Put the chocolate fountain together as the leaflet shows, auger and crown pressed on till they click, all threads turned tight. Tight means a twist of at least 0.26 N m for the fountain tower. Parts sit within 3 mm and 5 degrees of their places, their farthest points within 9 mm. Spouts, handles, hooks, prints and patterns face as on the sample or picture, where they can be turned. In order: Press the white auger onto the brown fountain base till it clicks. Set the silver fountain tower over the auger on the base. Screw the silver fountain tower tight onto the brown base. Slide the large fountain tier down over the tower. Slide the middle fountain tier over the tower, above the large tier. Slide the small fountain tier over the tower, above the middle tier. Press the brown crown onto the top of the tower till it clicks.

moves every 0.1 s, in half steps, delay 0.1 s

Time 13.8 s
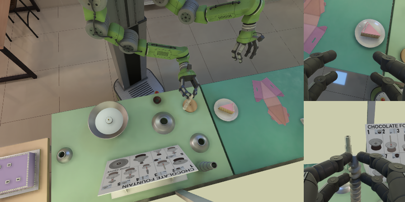C567 R554695343511508401401500489005t518490646i518511646m482516646r482485647e473672410 L629682395520587454408500461053t518535647i518466647m482466647r482534646e554660453

R411450452498530500500
R411452452498530500500
R416456455498528500500
R429462462498524500500
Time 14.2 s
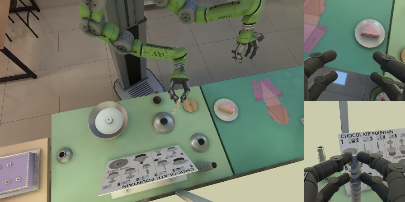C567 R535686333491508401400500509005t518490646i518511646m482516646r482485647e466671408 L629682394520587454408500461053t518535647i518466647m482466647r482534646e554660453

R445470470500520500500
R463480481500514500500
R478490490
hold
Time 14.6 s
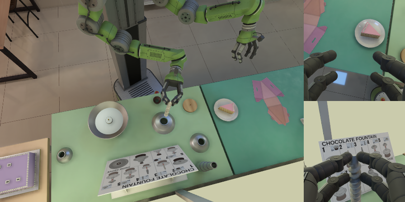C567 R525680327480508402402500520005t518490646i518511646m482516646r482485647e463670407 L629682394520587454408500460053t518535647i518466647m482466647r482534646e554660453

hold
hold
B500500499
B500500493
B500500481
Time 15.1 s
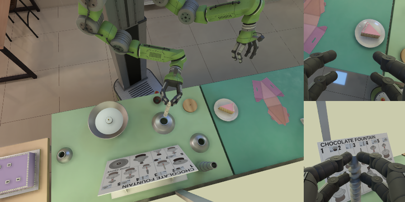C567 R525680327479507402402500521005t518490646i518511646m482516646r482485647e463670407 L629682394520587454408500461053t518535647i518466647m482466647r482534646e554660453

B500500466
B500500453
B500500442
Rt500505499i500492497m500491497r500509497 B501500433
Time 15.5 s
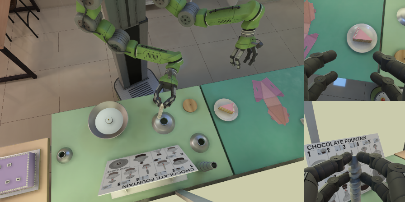C567 R514680323471507405404500529005t518490646i518511646m482516646r482485647e459670408 L624682382516587453405500469053t518535647i518466647m482466647r482534646e553660446

B501500426
B500500423
R498498501t500505498 B500500422
B500500424
